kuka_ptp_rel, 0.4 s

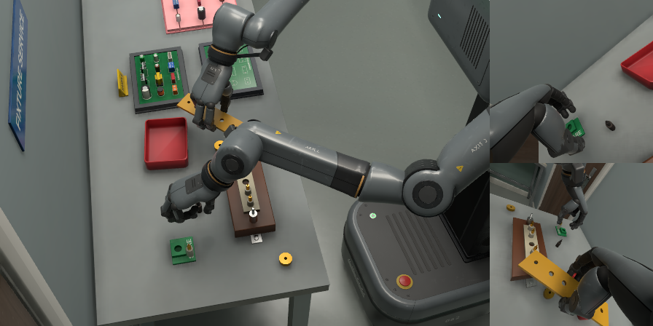R joints 32 43 -37 104 50 -64 7, 608 -130 106, -1 -1 -100, 77 63 -2, 39, tips 17 19 123, 26 74 124, 6 74 124, -14 43 57. L joints 45 18 -36 71 21 -65 33, 719 86 87, -1 0 -100, -99 14 1, 46, tips 16 -15 123, 26 -78 125, 6 -78 125, -13 -40 66. Torso joints 660. Camera 786 832 1265, -14 -57 -81, -96 28 -3

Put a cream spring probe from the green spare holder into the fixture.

R: PTP_REL {A1 -0.06, A2 0.05, A3 0.04, A4 0.08, A5 0.01, A6 0.01, A7 0.00}
R: GRIP(23.6)
L: PTP_REL {A1 0.76, A2 2.24, A3 2.22, A4 -4.49, A5 2.76, A6 3.05, A7 -3.41}
L: GRIP(45.9)
